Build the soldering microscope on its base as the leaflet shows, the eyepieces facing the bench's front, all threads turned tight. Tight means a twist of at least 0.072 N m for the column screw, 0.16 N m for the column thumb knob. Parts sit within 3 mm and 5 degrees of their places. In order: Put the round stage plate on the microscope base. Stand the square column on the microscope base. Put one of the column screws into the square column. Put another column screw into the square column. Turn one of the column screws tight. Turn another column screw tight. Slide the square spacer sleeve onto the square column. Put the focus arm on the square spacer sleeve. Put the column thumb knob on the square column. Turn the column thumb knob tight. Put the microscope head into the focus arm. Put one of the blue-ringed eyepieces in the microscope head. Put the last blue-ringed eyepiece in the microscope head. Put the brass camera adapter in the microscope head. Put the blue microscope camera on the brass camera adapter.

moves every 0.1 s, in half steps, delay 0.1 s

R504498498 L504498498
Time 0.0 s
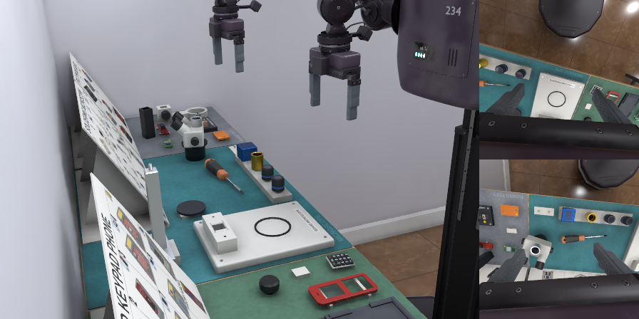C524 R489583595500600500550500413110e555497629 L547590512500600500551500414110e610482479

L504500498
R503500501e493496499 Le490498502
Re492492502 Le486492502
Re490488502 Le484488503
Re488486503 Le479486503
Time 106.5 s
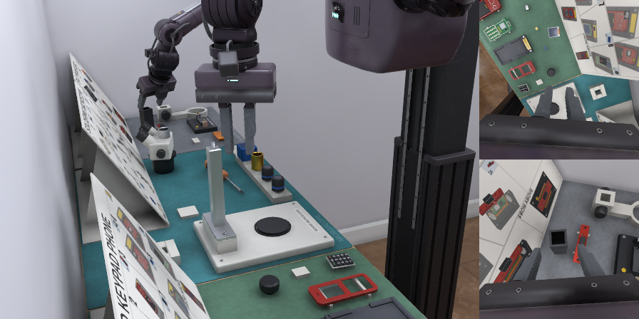C524 R420624648462579548578500563058e508528639 L499578430501600500401500515020e567493406

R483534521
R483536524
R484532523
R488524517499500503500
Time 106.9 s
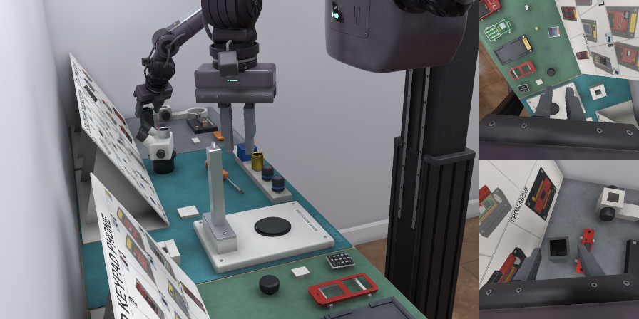C524 R416633654462579548578499563058e503532636 L499578430501600500401501515020e567493406

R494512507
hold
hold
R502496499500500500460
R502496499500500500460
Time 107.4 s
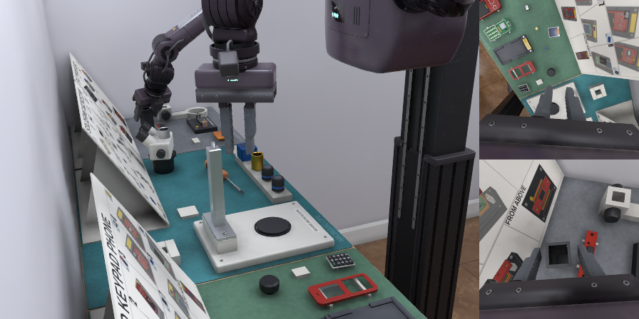C524 R415635655461579548578500563058e502534634 L499578430500600500401500515020e568493406

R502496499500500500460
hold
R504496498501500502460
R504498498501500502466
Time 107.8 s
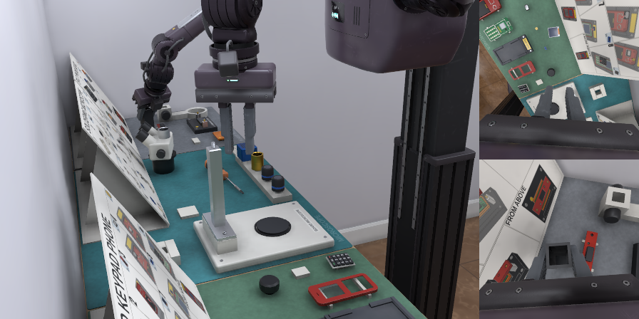C524 R415635655461579548578500563033e502534634 L499578430501600500401500515020e567493406

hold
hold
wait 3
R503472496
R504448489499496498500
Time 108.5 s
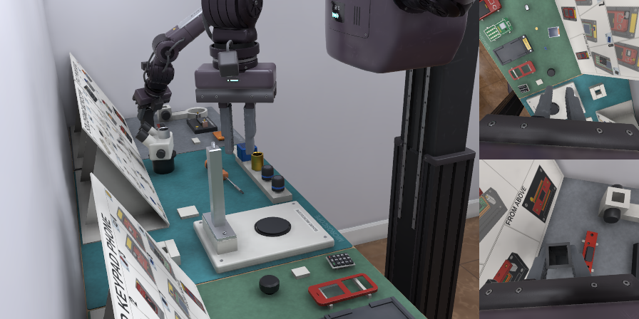C524 R415633655461578548578500563032e502533635 L499578430501600500401501515020e567493406

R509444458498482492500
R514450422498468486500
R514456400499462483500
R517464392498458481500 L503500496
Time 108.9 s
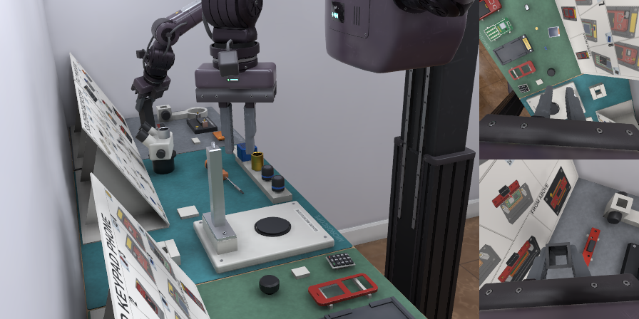C524 R416623643459582540566496575032e506529639 L499578430501600500401500515020e568493406

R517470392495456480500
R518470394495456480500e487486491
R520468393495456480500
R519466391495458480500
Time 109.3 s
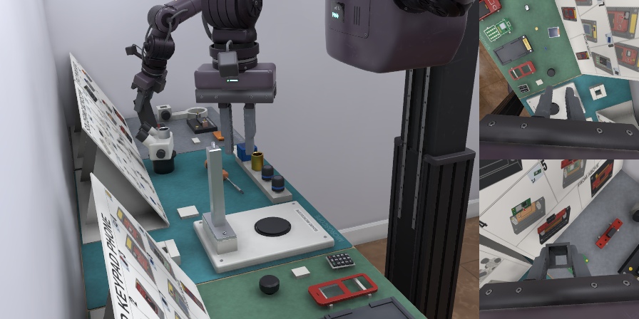C524 R420617620461589524536491593032e507526639 L499578430501600500401501515020e567493406

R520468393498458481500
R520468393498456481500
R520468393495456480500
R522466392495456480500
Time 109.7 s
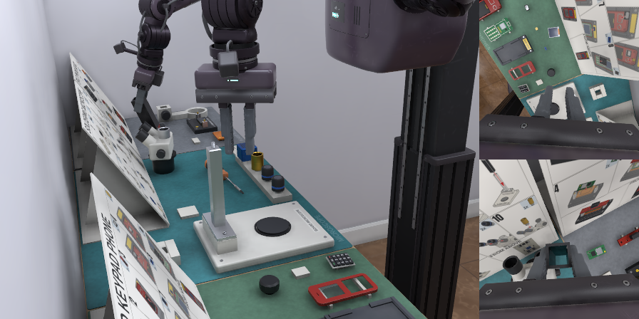C524 R424610596469594510502490599032e502524635 L499578430501600500401501515020e567493406

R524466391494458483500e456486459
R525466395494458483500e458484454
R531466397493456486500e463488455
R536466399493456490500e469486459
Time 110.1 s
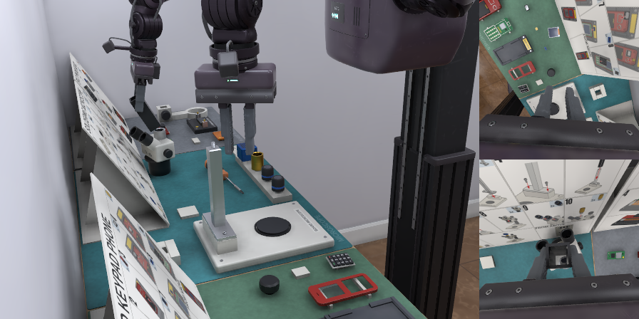C524 R430602569482598496464497593032e492521625 L499578429501600500401500515020e568493406

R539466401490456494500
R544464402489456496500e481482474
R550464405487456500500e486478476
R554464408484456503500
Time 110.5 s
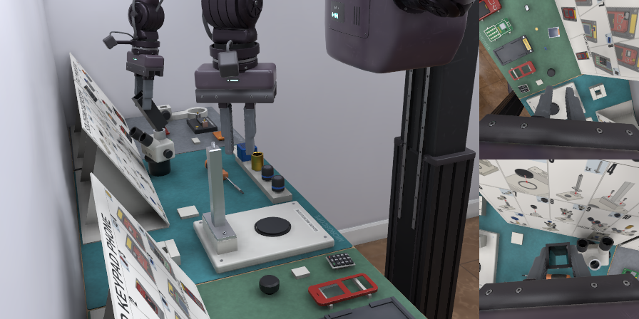C524 R439594547488598483434505575032e488517620 L499578429501600500401500515020e568493406

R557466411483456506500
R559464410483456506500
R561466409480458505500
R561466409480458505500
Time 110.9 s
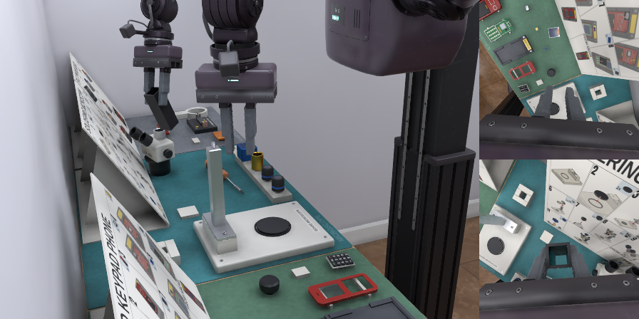C524 R450588529491595469415509552032e488516618 L499578429500600500401500515020e568494406

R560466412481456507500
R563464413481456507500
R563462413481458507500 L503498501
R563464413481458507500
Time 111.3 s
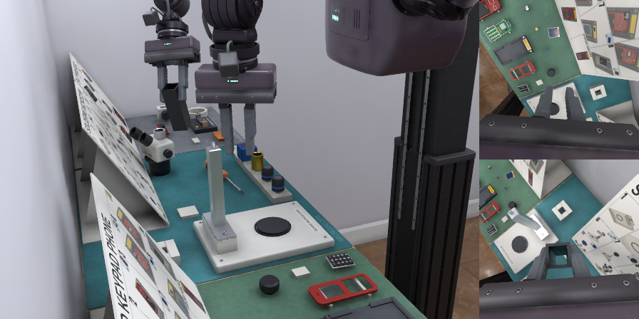C524 R464580509500589454402510519032e485516614 L499578429501600500401500515020e568494406

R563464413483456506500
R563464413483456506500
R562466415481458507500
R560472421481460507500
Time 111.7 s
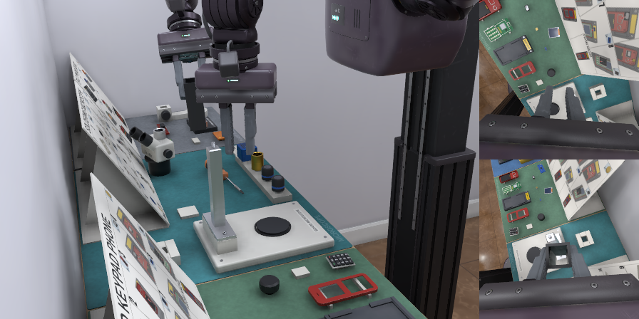C524 R477572489513583445401505485032e480516603 L499578429501600500401500515020e568494406

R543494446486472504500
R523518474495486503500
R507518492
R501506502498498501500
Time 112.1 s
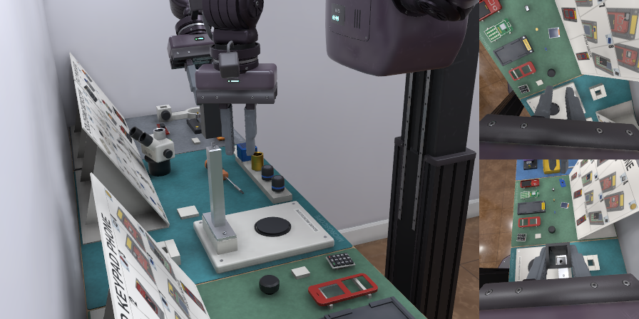C524 R485573478521579442406500467032e478517594 L499578429500600501401500515020e568494406

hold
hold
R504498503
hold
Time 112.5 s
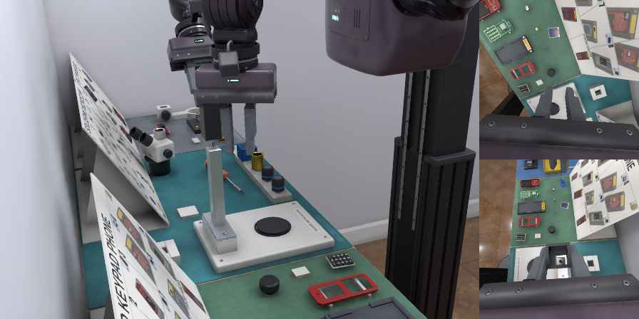C524 R485573479521578442406500466032e478518594 L499578429500600501401500515020e568494406

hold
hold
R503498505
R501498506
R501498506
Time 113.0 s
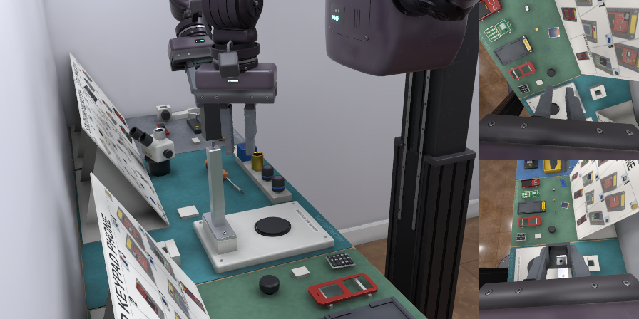C524 R485573479521578442406500466032e478518595 L499578429500600501401500515020e568494406

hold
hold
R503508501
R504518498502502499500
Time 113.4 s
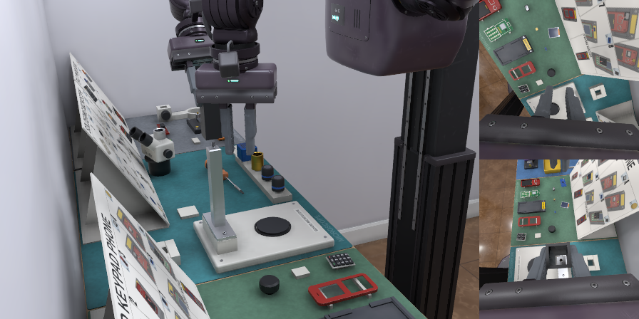C524 R485573479521578441406500466032e478518595 L499578429500600501401500515020e568494406

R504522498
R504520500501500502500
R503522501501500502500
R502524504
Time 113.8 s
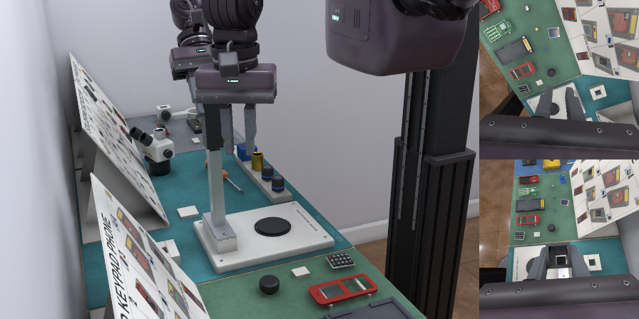C524 R485578479520579442406500467032e477519594 L499578429501600501401500515020e568494406

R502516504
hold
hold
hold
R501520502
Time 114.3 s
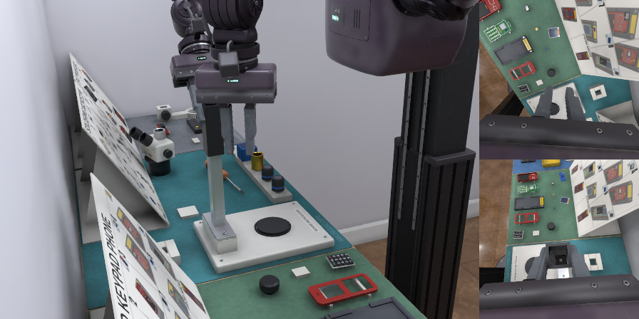C524 R485581479520579442406500467032e477521594 L499578429501600501401500515020e568494406

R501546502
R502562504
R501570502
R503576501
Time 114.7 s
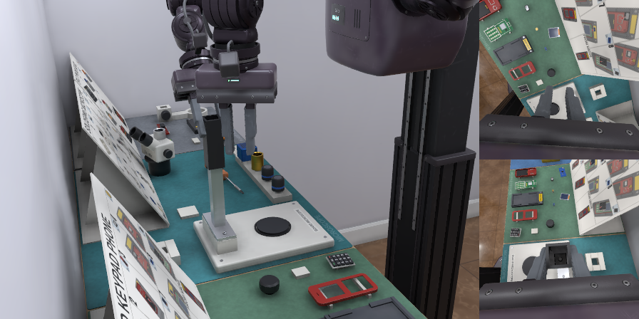C524 R485590479520579442406500467032e477525593 L499578429500600501401500515020e568494406

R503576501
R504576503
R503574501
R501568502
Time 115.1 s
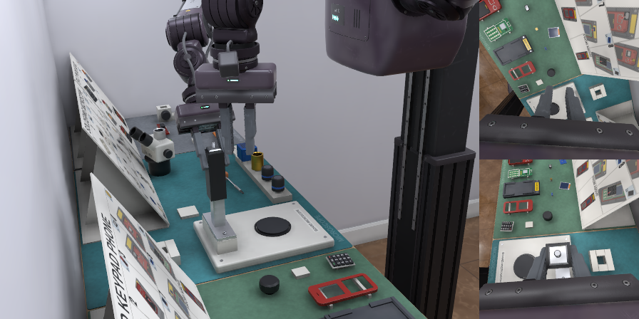C524 R485608479520579442406500467032e478534592 L499578429500600500401500515020e568494406

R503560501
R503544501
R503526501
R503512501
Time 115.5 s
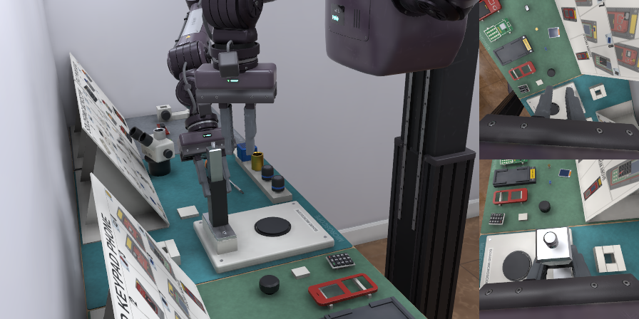C524 R485621479520579442406500467032e479540589 L499578429501600500401500515020e568494406

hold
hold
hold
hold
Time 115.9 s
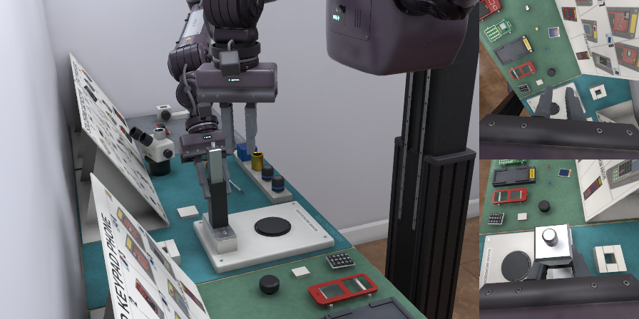C524 R485621479520579442406500467032e479540589 L499578429500600500401500515020e568494406

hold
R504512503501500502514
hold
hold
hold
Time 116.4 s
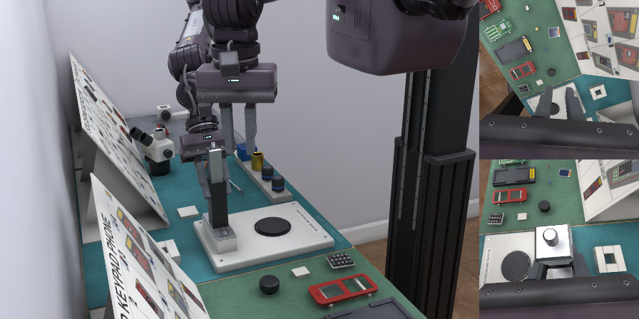C524 R485621479520579442406500467032e479540589 L499578429500600500401500515020e568494406

hold
hold
hold
hold
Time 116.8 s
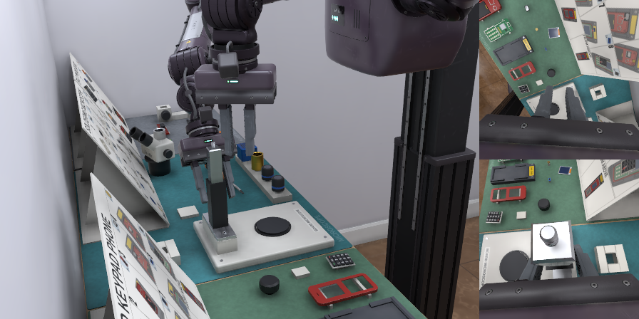C524 R486623479520579442406500467046e479541589 L499578429501600501401500515020e568494406

hold
hold
hold
R496478515
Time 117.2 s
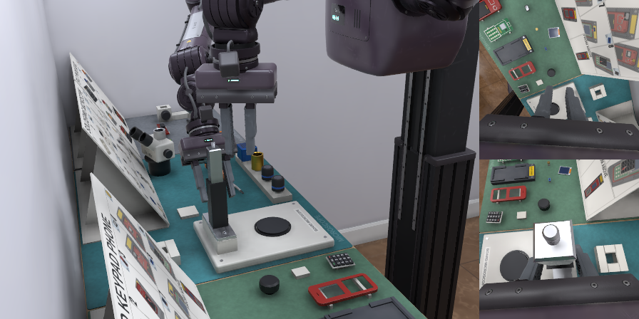C524 R486623479520579442406500467046e479541589 L499578429500600501401500515020e568494406

R490458531
R487446546501502497500
R484442559503504496516e504462547
R477456573507512497500e511464555
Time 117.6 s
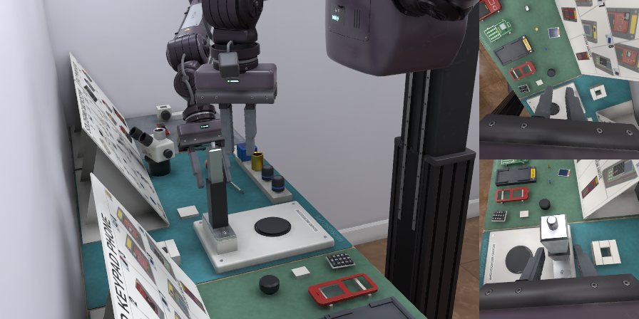C524 R483615484520579442405500468046e479537596 L499578429500600501401500515020e568494406

R471474587512520492500e518472562
R469486597514524491500
R466490600515526490500
R467492602517526490500
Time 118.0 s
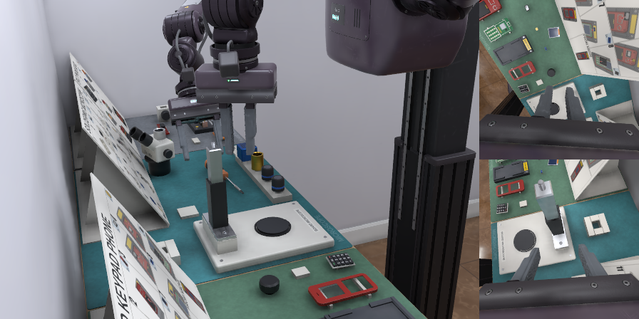C524 R477608503516583446402507481062e483530611 L499578429500600501401500515020e568493406

R466492600517526490500
R468492600517528490500
R468492600517528490500
R467492602517526490500
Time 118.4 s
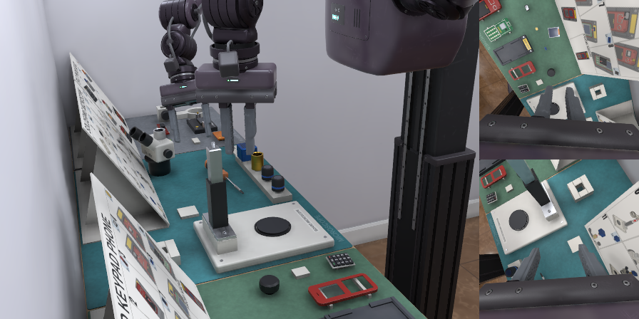C524 R469607525512588454401516504062e491527623 L499578429500600501401500515020e568493406

R469492601517526490500
R468492600518528491500
R469492597518526491500e518486518
R474494581514522491500e510488513
